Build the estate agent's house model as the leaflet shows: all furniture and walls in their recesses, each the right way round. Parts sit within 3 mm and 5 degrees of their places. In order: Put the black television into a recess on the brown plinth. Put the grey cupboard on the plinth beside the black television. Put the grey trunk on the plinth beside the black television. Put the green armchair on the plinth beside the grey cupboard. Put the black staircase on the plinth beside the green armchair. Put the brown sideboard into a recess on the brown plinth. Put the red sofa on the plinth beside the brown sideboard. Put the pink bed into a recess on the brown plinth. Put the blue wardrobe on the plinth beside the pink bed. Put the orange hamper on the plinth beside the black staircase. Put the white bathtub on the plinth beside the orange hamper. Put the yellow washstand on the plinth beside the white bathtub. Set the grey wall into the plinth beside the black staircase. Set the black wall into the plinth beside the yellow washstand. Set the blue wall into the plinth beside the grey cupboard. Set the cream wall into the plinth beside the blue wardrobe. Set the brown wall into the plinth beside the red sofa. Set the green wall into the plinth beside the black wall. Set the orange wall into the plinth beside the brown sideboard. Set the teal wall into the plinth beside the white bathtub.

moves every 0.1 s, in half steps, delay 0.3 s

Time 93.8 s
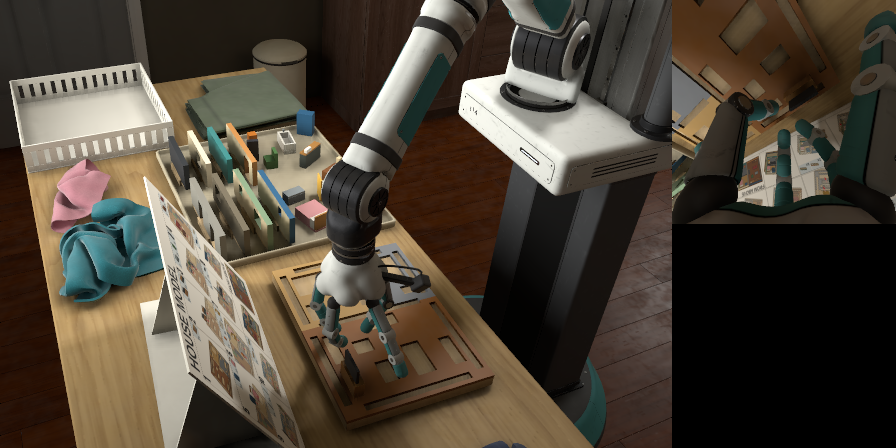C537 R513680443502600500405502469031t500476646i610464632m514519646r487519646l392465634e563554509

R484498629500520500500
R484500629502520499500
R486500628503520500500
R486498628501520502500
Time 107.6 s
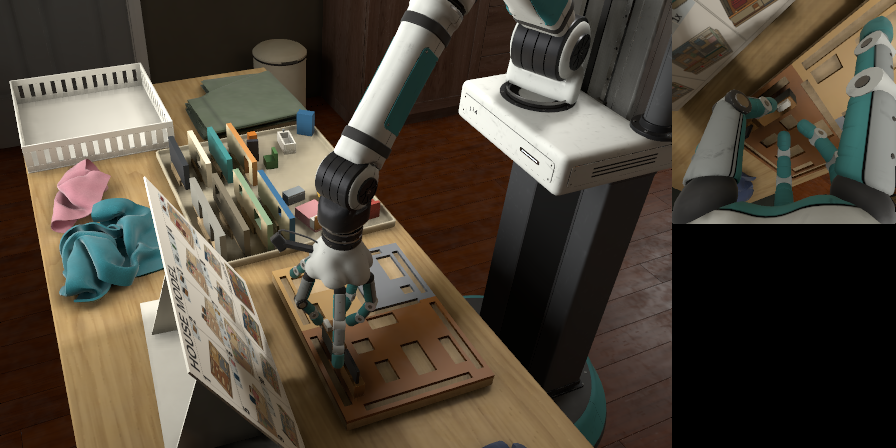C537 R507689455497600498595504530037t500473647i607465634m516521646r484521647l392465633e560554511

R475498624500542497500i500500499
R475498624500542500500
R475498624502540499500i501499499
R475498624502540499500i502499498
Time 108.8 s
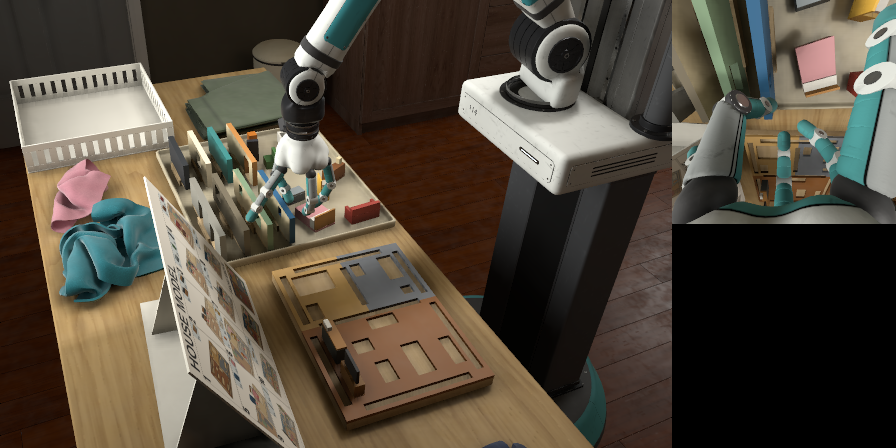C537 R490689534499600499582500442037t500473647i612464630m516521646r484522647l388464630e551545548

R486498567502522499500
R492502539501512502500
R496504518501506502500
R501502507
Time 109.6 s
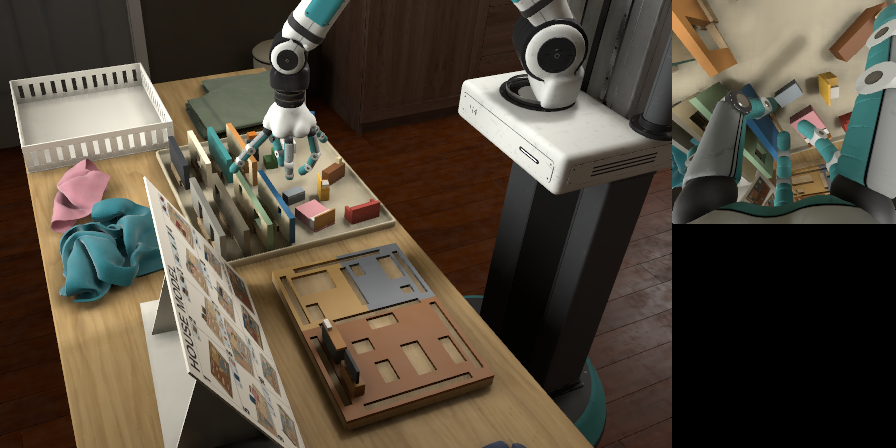C537 R484689560500600500561500420037t500473647i612464629m516521646r484522647l388464630e548547558

hold
R503500498
hold
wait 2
Rt500499500m501502500r499501500l501500501
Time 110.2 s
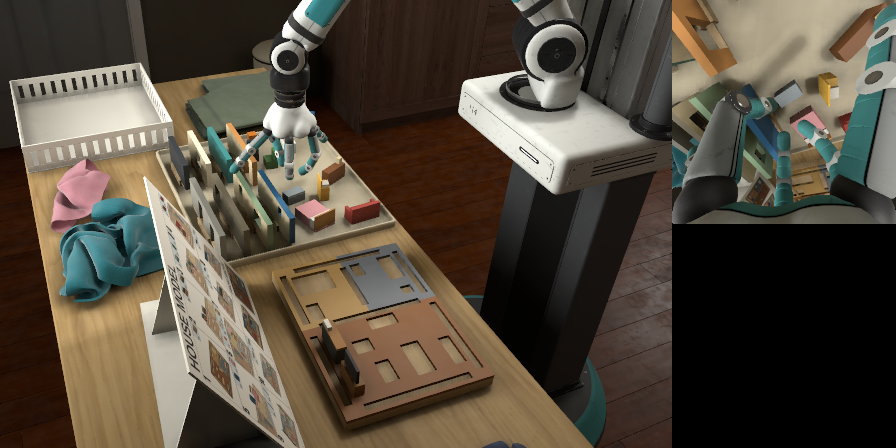C537 R484690559500600500561500421037t500473647i612464629m516521646r484522647l388464630e548547558

Ri489504509l512504509
hold
Rt500499500i488504509l512504509
Ri489503507l512504508
Ri491503505l511503506
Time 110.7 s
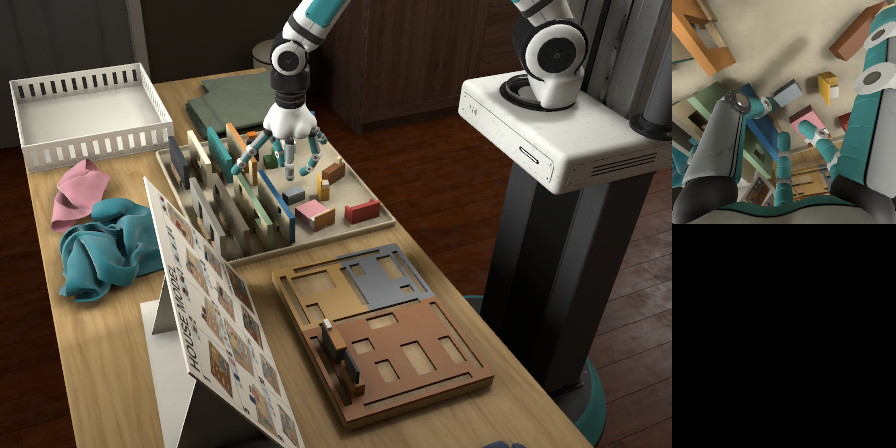C537 R484690559500600500561500420040t500472647i604467637m516523646r484522647l398467637e548547558

Ri492502504l507502504
Ri494502503l505501502
Ri494502503l504501501
Ri495502502
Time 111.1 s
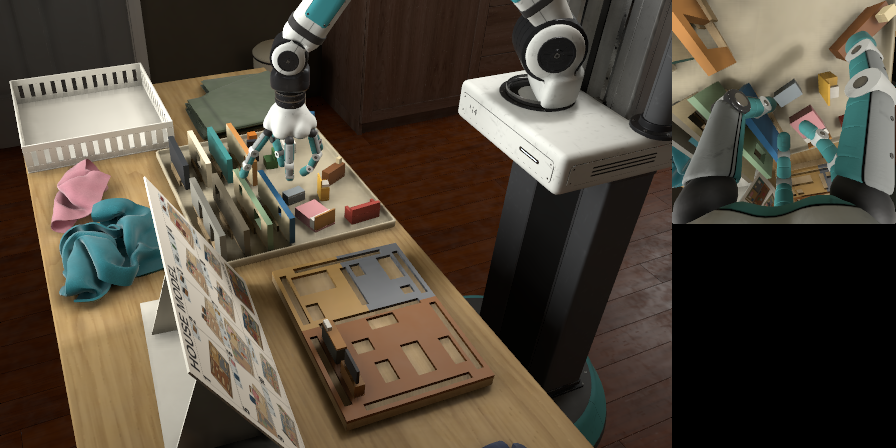C537 R484690559500600500561500420040t500471647i594470642m517523646r484523647l408470644e548547558

Ri496501501l504501501
Ri497501501l505502501
Ri496501501l505502501
Ri496501501l505502501
Rl505502501
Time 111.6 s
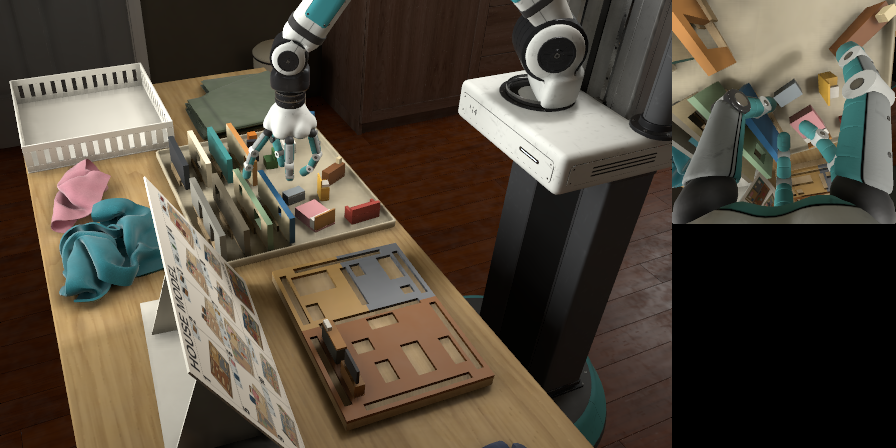C537 R484690559500600500561500420040t500471647i587472645m517523646r484523647l413471645e548547558

Ri496501500l505502501
Rl505502500
Ri496501500l504501500
Ri495502500l504501500
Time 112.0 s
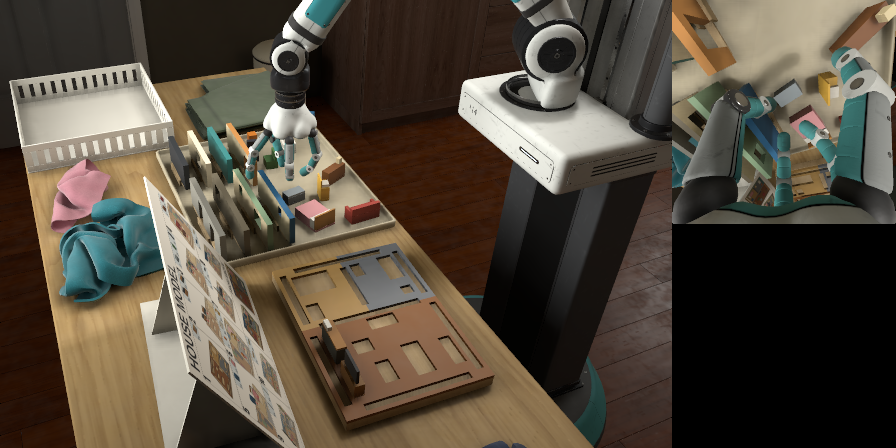C537 R484690559500600500561500420040t500471647i582473646m517523646r484523647l421474647e548547558

Ri495502500l504501500
Ri495502500
Ri496501500
Ri497501500
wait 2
R501502502
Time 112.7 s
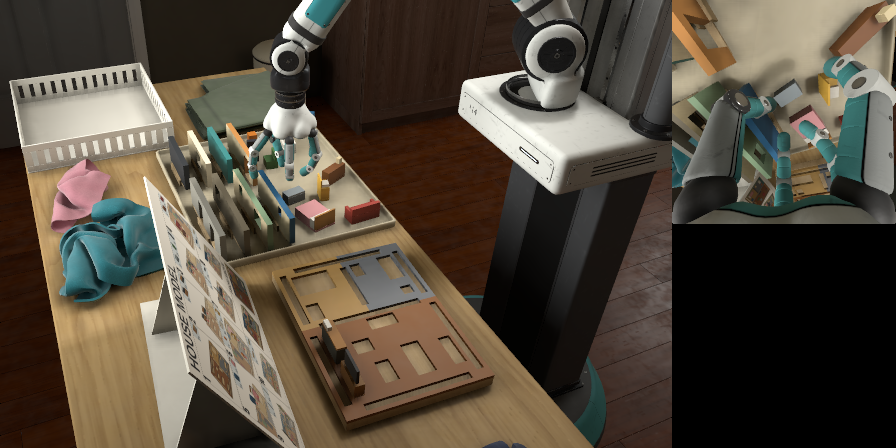C537 R484690559500600500561500420040t500471647i572476646m517523646r484523647l427476647e548547558

R500506500
R500516500500498500500
R500524500
R501530502
R503532500
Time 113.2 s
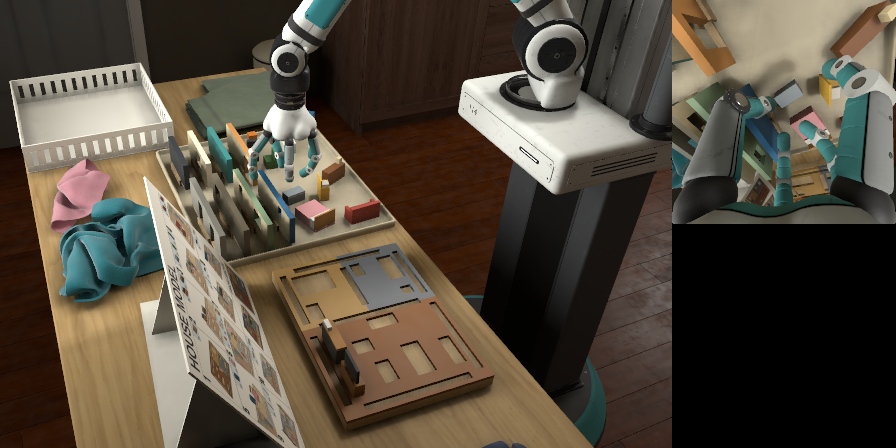C537 R484692559500600500561500421040t500471647i572477646m517523646r483523647l427476647e547548558

R503532500
R501532502
R501532502
R503530500
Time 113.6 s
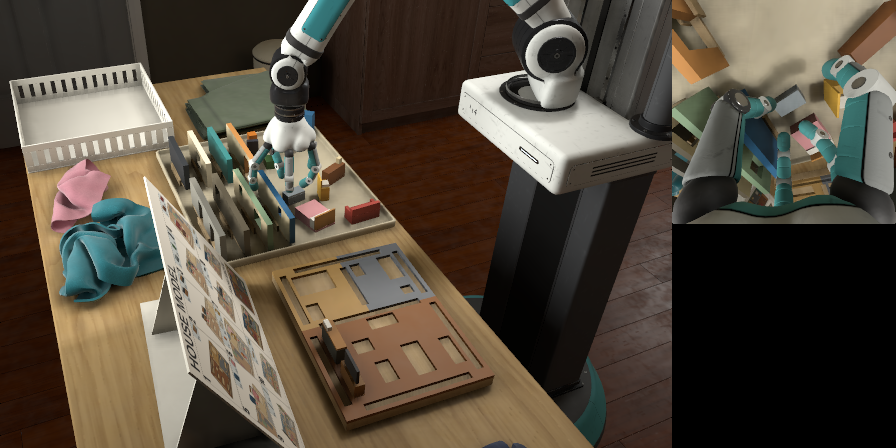C537 R484699559500600500561500421040t500471647i572477646m517523646r483523647l427476647e542552558

R500520500
R501510502
R503502500
R503500500
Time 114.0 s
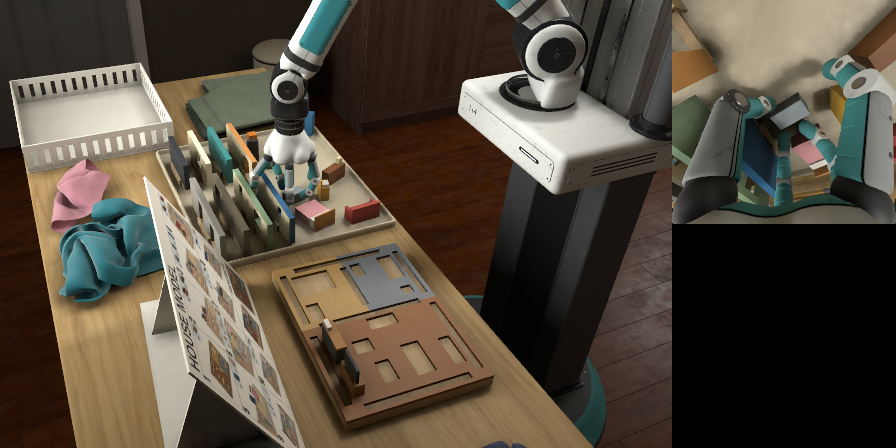C537 R484705559500600500561500421041t500471647i572477646m517523646r483523647l427476647e539556558

hold
hold
Rt500503500m499498500r501498500
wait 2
Rt500503500m499498500r501499500
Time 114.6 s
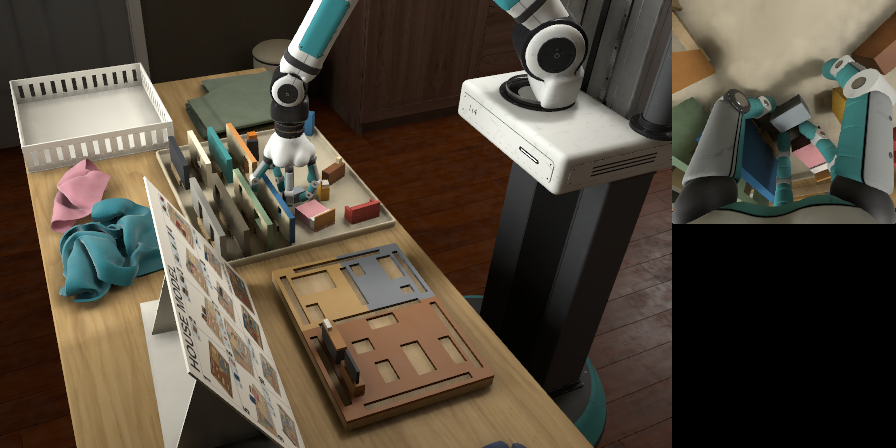C537 R484706559500600500561500421040t500472647i572477646m516523646r484522647l427476647e538557558

Rt500503500r501499500
Rt500503500m499499500r501499500
Rt500503500m499499500r501499500
Rt500503500m499499500r501499500
Rt500503500m499499500r501499500
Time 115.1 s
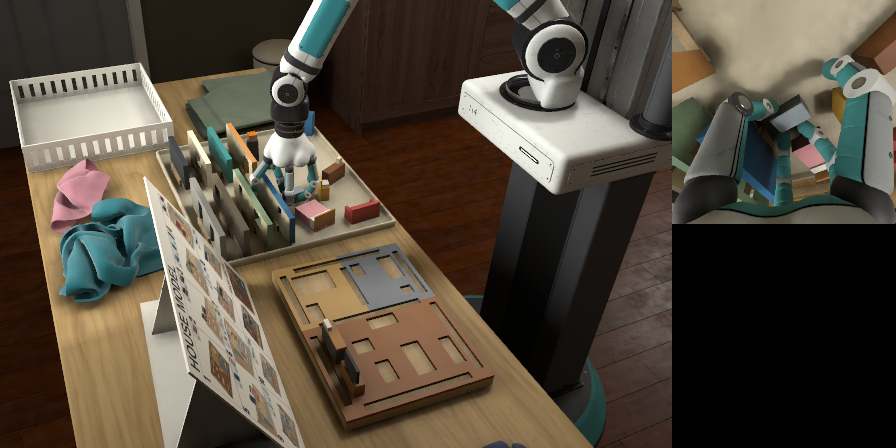C537 R484706559500600500561500421033t500476647i572477646m515520646r485520647l427476647e538557558

Rt500503500m499499500r501499500
Rt500503500m499499500r501498500
Rt500503500
Rt500503500m499498500r501498500
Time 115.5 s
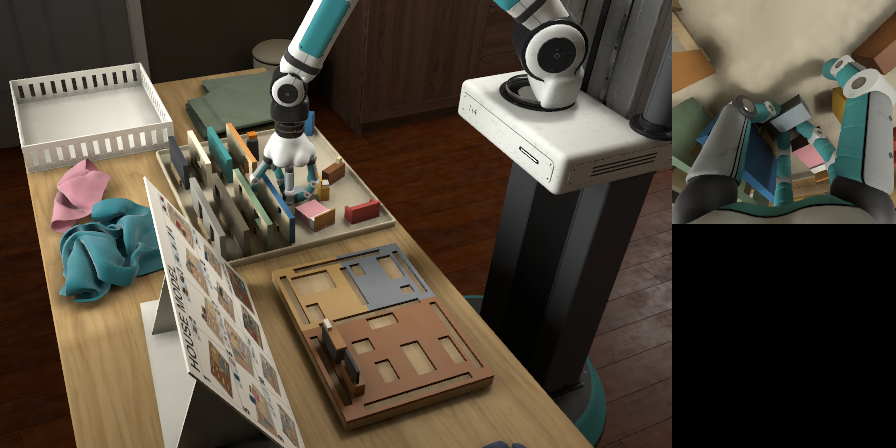C537 R484706559500600500561500421029t500480647i572477646m514519646r486519647l427476647e538557558

R503490500t500503500
R503476500t500503500
R502450496500502500500m499498500
R506432488500506500500r502499500
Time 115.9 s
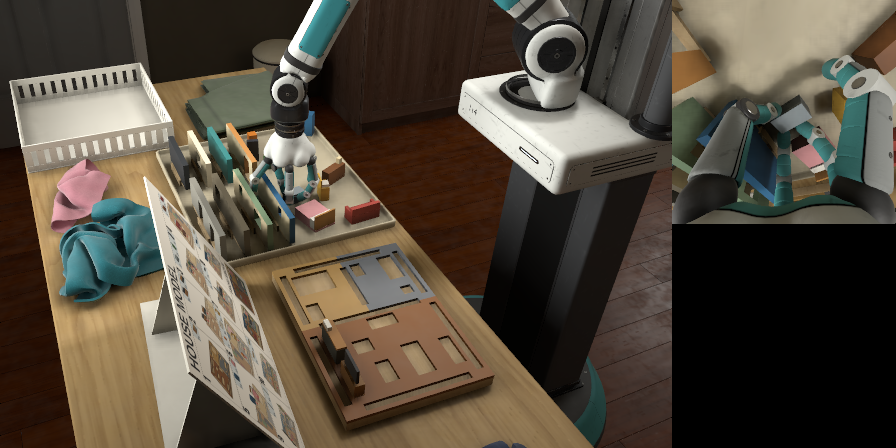C537 R484705559500600500561500421027t500482648i572477646m514519647r486519647l427476647e539556558

R512434467500514500500t500503500
R521450446500524500500r501498500
R530472418500536500500
R539488398499546498500
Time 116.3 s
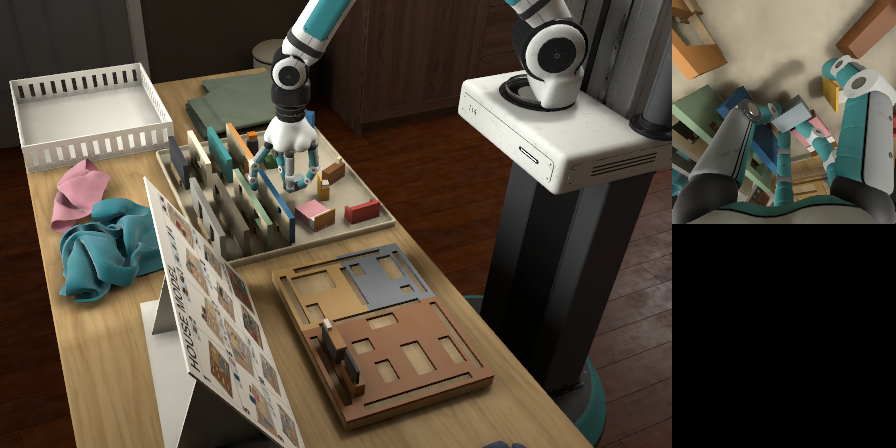C537 R485693556500600500557500418027t500482649i572477646m514519648r487519648l427476647e547548556

R544496387499550498500
R545498383499552498500
R544500381497552500500
R544500381498554501500
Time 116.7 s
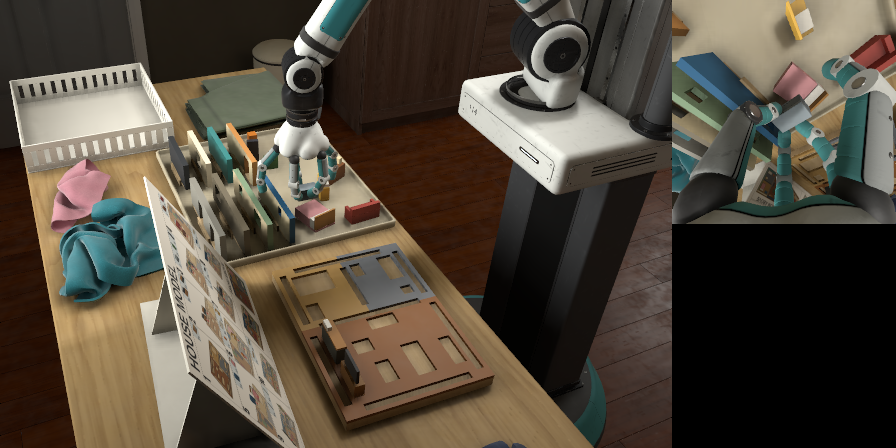C537 R493689535500600500528500404027t500482649i572477646m514519648r487519648l427476647e553544547

R544498381497554500500
R546498380497554500500
R544498381497554500500
R544498381499552498500
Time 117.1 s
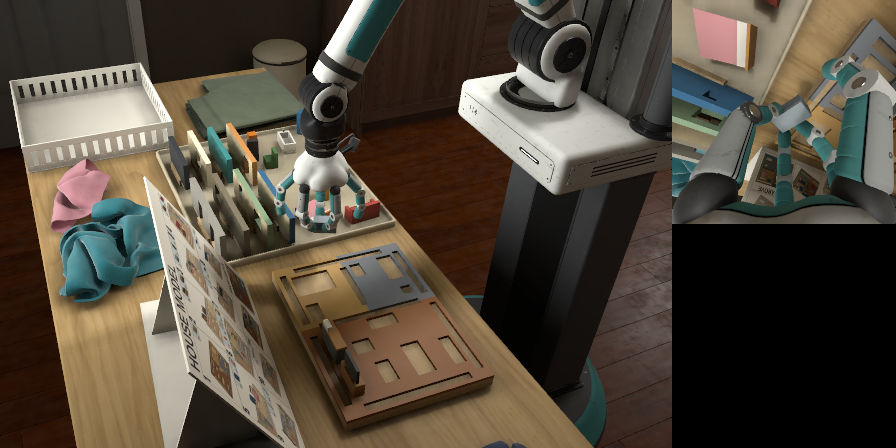C537 R503689508499600500488500401027t500482649i572477646m514519648r487519648l427476647e557544534

R544500381499552498500
R544500381497554500500
R544498381497554500500
R543498383497552500500
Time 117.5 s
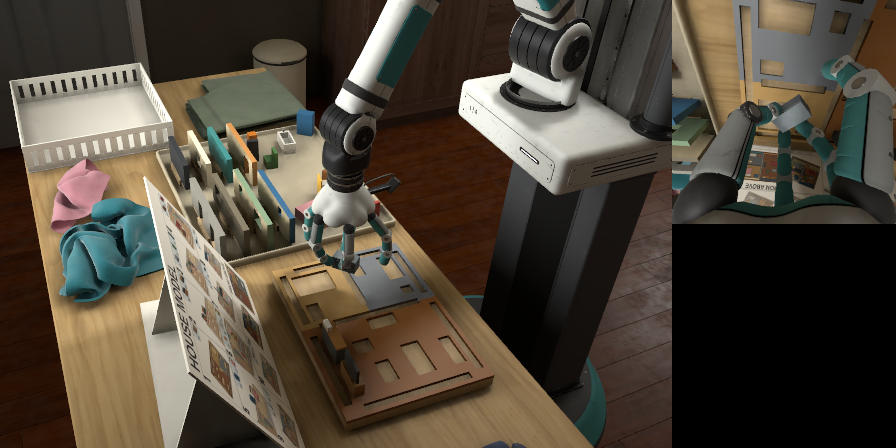C537 R513689482499600500450500414027t500482649i572477646m514519648r487519648l427476647e562546522

R542506385497552500500
R539516394497548500500
R532528411498540501500
R523538436498530501500
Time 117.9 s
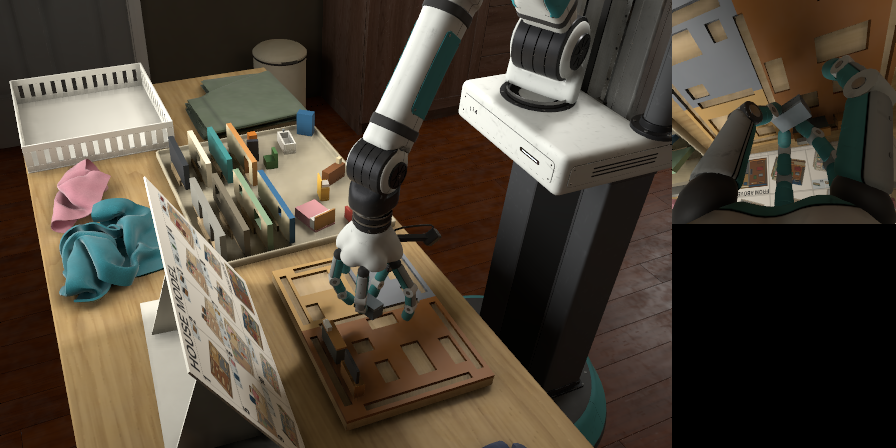C537 R523690456499600500420499441027t500482649i572477646m514519648r487519648l427476647e566552509

R514530463497518500500
R506516485497508500500
R502506496
hold
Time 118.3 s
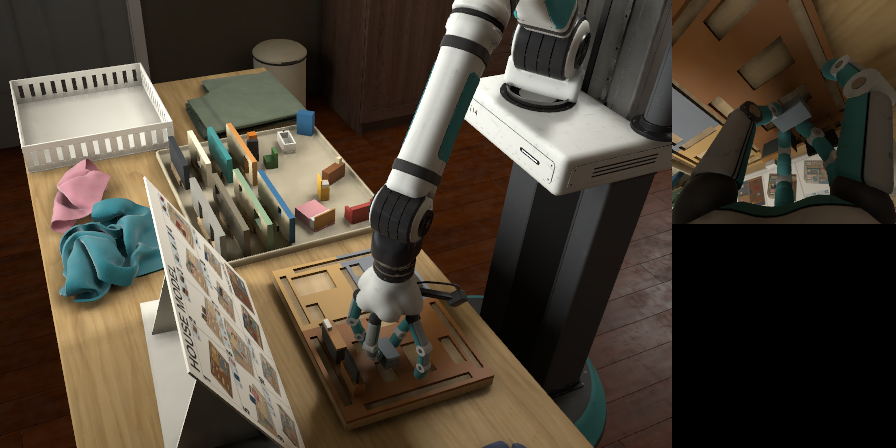C537 R528697440499600500408499461027t500482649i572477646m514519648r487519648l428476647e567560499

hold
hold
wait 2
R501496504
hold
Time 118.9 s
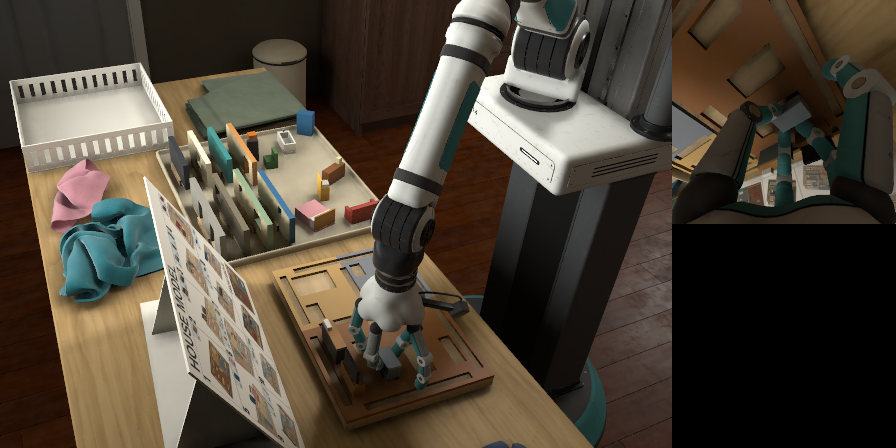C537 R528698439499600500408499462027t500482649i572477646m514519648r487519648l427476647e567561499

hold
R500498503
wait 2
R501500502502504496500
R501504502505506493500
R501504504505504493500
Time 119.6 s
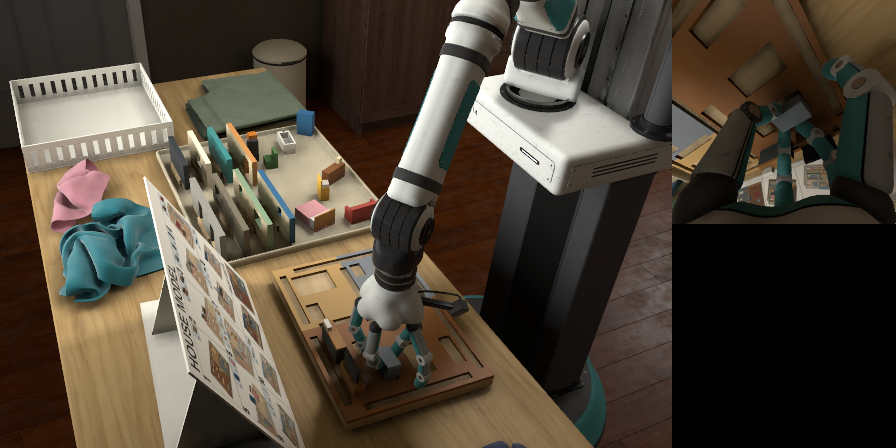C537 R528698440499600500408499462027t500482649i572477646m514519648r487519648l427476647e567560499

R501502504502504496500
R500500503500502497500
hold
R501498502
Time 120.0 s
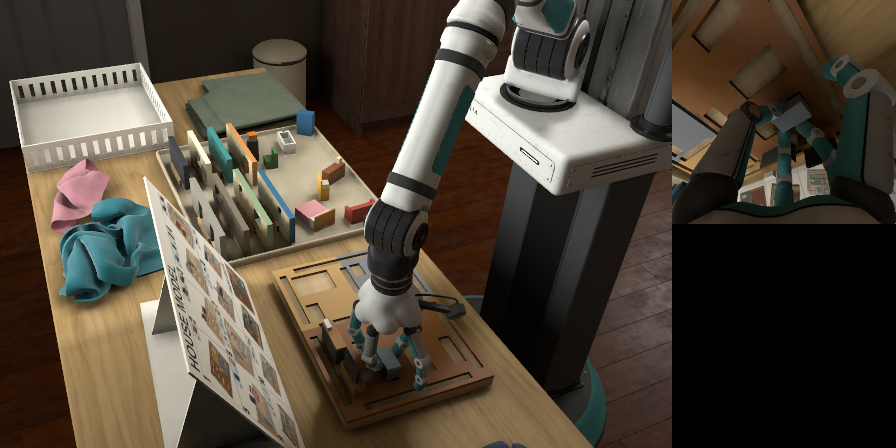C537 R528699440503600503406504465027t500482649i572477646m514519648r487519648l428476647e565562498

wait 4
R500500503
hold
hold
R501498502
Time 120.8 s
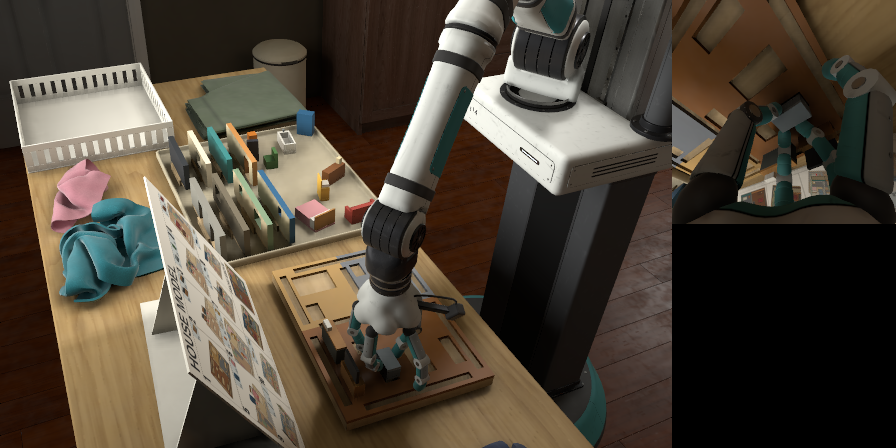C537 R528699440504600503406504465027t500482649i572477646m514519648r487519648l428476647e565563498

hold
hold
R501498502498502501500
R503498500
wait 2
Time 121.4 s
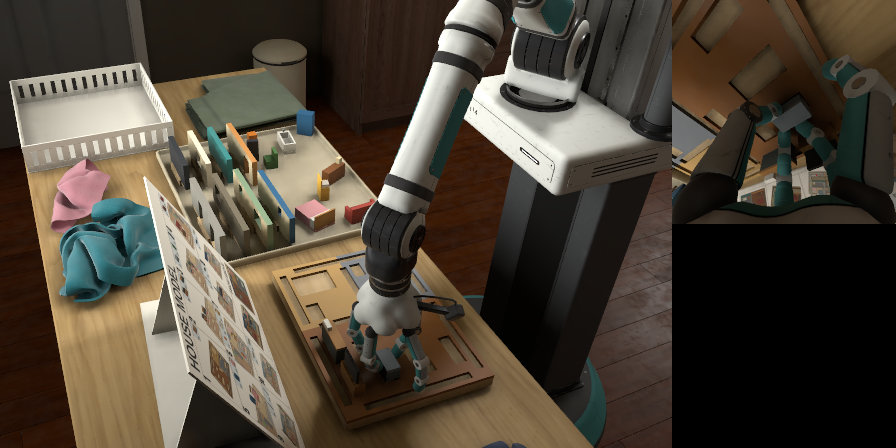C537 R528700440503600502406504466027t500482649i572477646m514519648r487519648l427476647e565563498

R501500504
R501502504
R501504502
R501506502
hold
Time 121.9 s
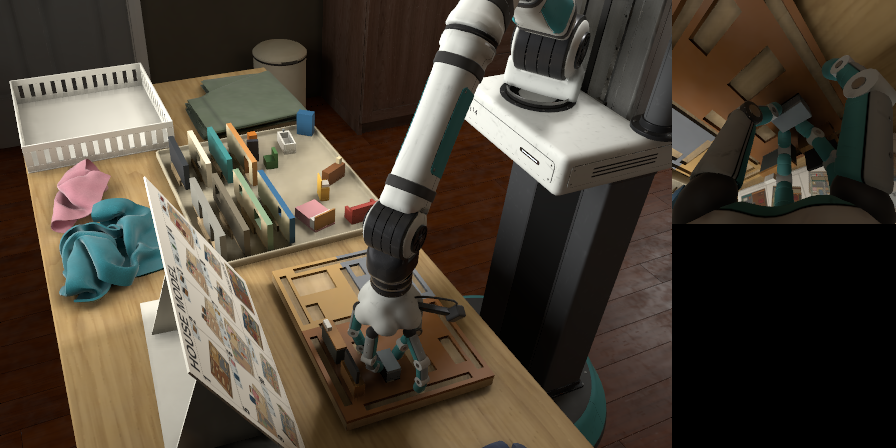C537 R529700440503600502406504466027t500482649i572477646m514519648r487519648l427476647e565563497

R501502502
hold
hold
hold
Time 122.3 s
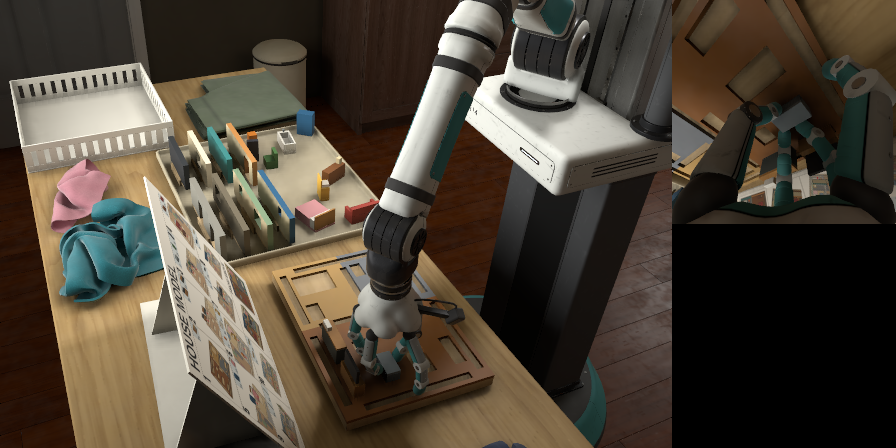C537 R529702440503600502406504466027t500482649i572477646m514519648r487519648l427476647e565564497

R501500504m500499500r500499500
Rt500501500m500499500r500499500
Rt500499500m500501500r500501500
R501498502m501501500r499501500
R501496502t500498500
R501492502i503499500m501501500r499501500l497499500
R499484506500502500500t500494498i517495497m502503499r498502499l479493495
R497474515500506500500t500492498i529491491m504505499r496504499l474492492
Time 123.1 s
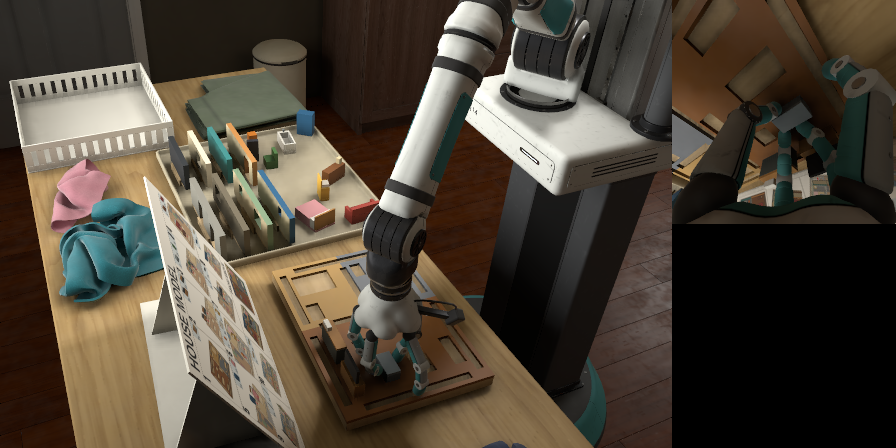C537 R529702440503600502406504466029t500481649i572477646m514520648r486520649l427476647e565564497

R489456534498518501500t500493498i529491489r497503499l475492490
R482444555498532501500t500497499i523492487m502502500r499501499l480493488
R475456581499546498500l488496492
R467476604499556498500i508497494m499499500r501498500
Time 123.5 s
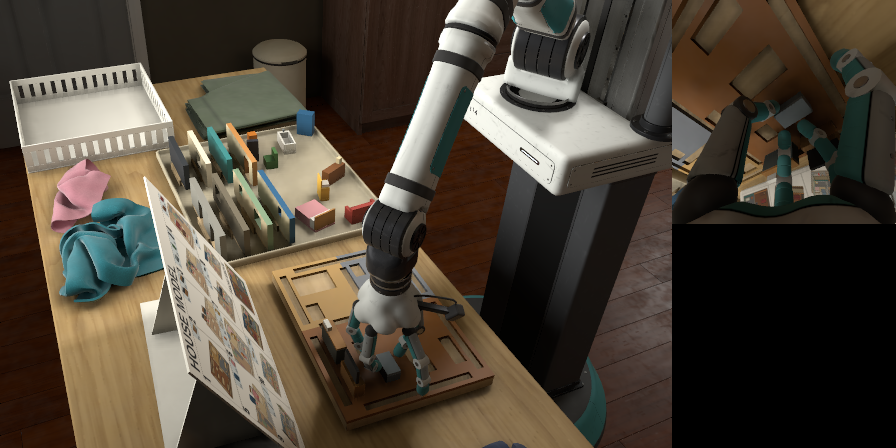C537 R528698442503600502405504470039t500475648i593470642m517523647r484523648l407470642e565559501

R462490616497564500500m498498500l496499498
R461496619497568500500m498497500r501499500l497499498
R460498620500568500500i501500499l496499497
R460498620500568500500
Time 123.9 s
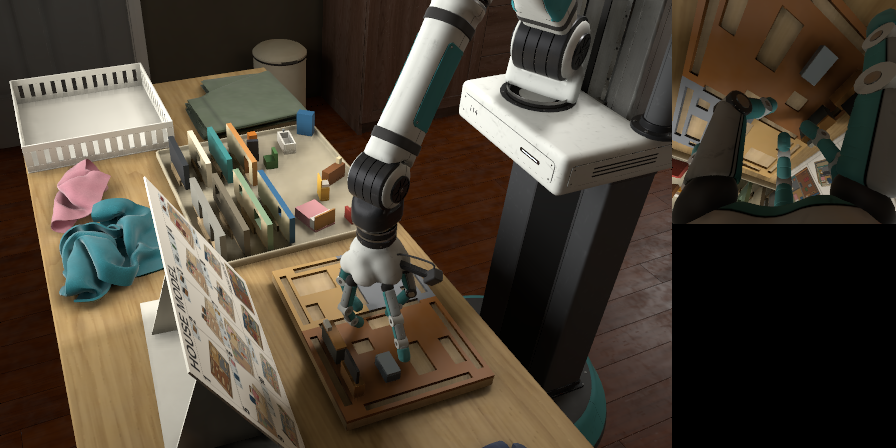C537 R521690461503600499400504506040t500473647i611464631m518524647r484523647l392465633e564550514

R460498620498568501500l496499496
R461498622498568501500l498499498
R461498622500568503500l498499498
R460498620500568503500
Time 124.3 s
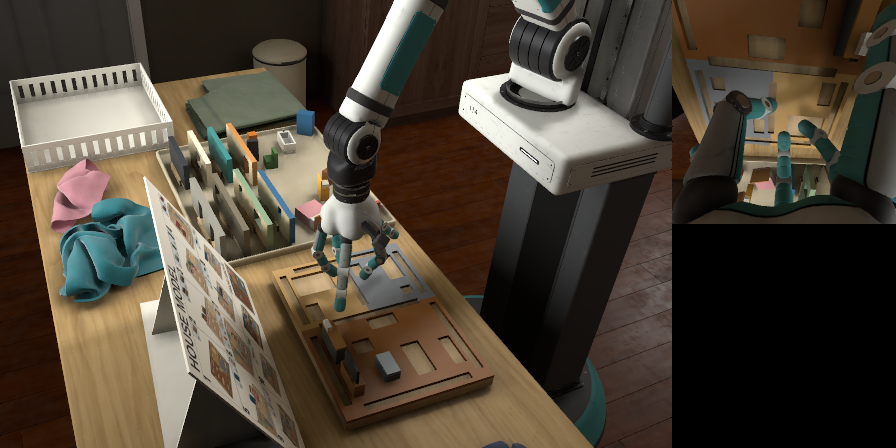C537 R512690487503600495417505556038t500473647i612464629m516522647r484522647l389464631e560545527

R461498619500568503500l499500499
R461498619500568503500
R460500620500568503500
R460500620501568502500
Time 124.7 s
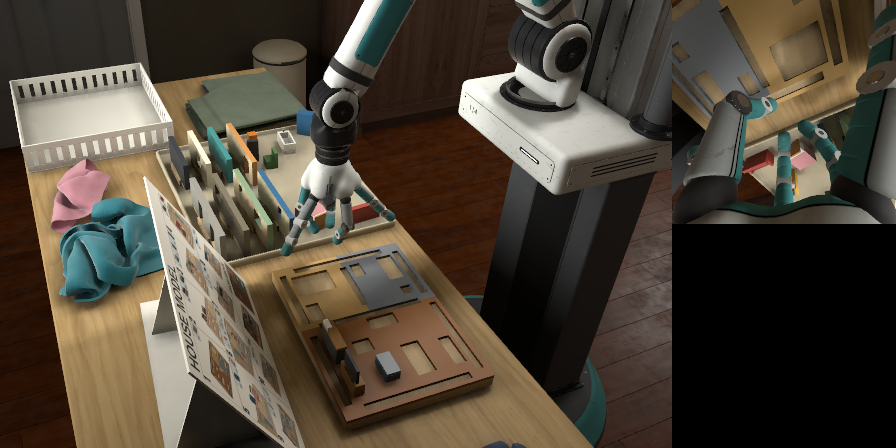C537 R503690513498600493456505590038t500473647i613464629m516521647r484522647l387463629e557543540

R460500620502568503500
R459498619502568503500
R459498619502568503500
R459498619502568503500
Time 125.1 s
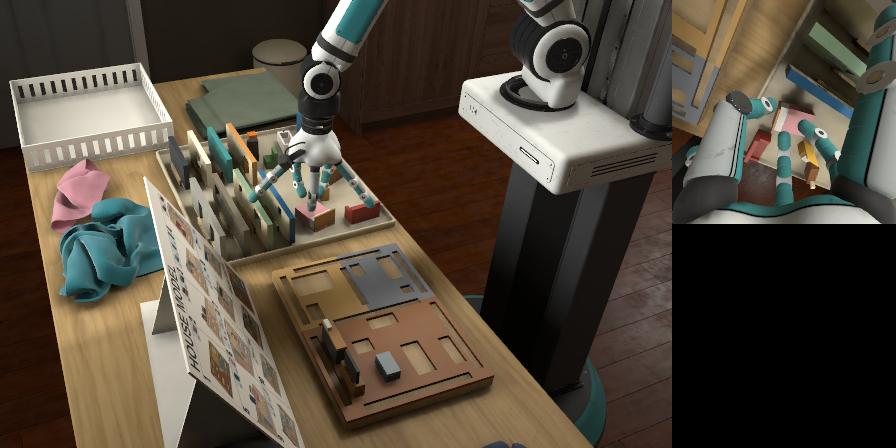C537 R494690539494600495508506600038t500473647i613464629m516521647r484522647l387463629e554543552

R460500620502566503500
R459498619502566503500
R459498613504566502500
R461500606504562502500
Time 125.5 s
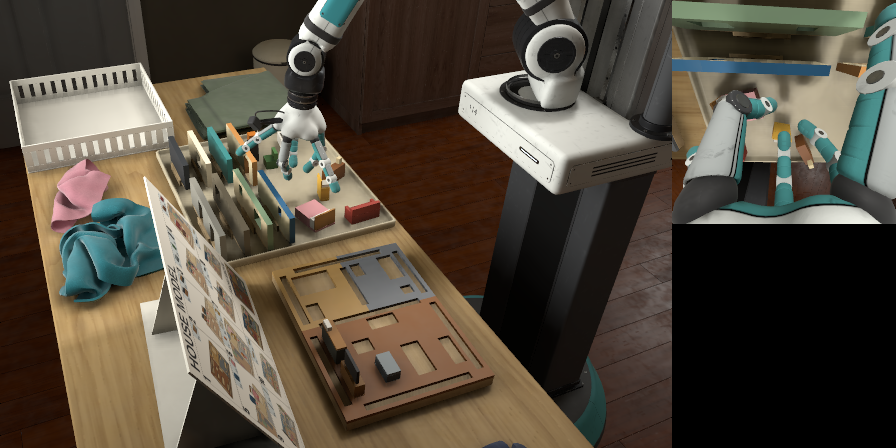C537 R484690565491600499556506582038t500473647i613464629m516521647r484522647l387463629e550546563

R469504587504550502500
R478508566504536502500
R487512538503522500500
R495512517503510500500
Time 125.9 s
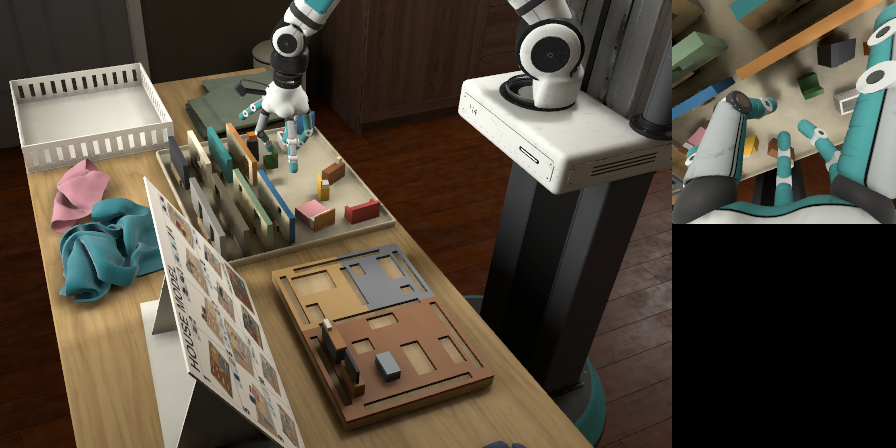C537 R476690590490599505588506547038t500473647i613464629m516521647r484522647l387463629e546551572

R498506504
R500502500501500502500
hold
hold
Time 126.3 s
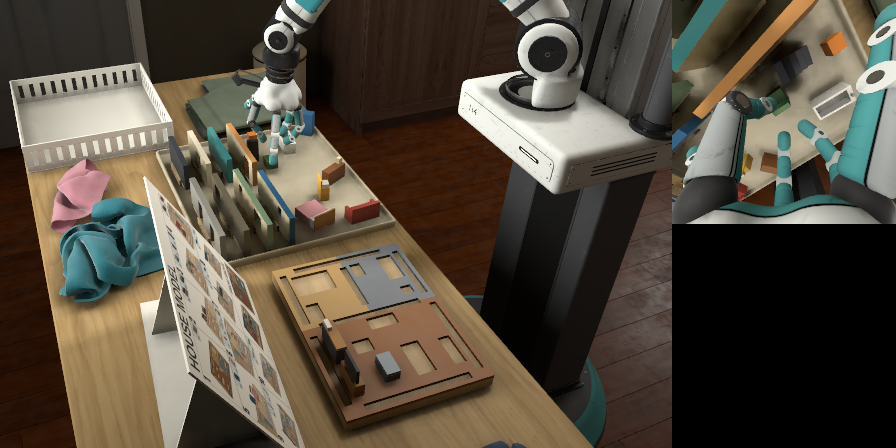C537 R473693597491599508594506533038t500473647i613464629m516521647r484522647l387463629e543554574

hold
hold
R502496499
R502498496
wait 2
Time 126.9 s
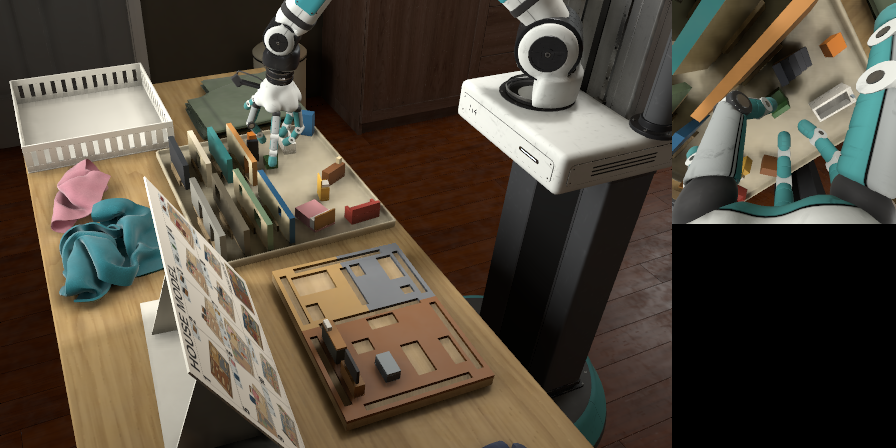C537 R473693597491599508594506534038t500473647i613464629m516521647r484522647l387463629e543554574

hold
R503502500t500504500m497497500r502496500
R503508500t500506500m496496500r503495500
R503512500t500506500m496495500r503495500
R501512502t500506500m497495500r504495500
